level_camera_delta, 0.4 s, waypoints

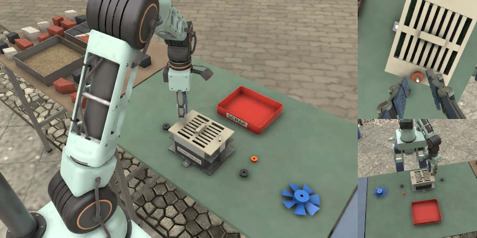R -26 680 765, -1 100 0, -12 0 -99, 35. Base. Camera 812, -4 68 73, 100 6 0

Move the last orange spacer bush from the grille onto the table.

R500513500500500500500 B500500500
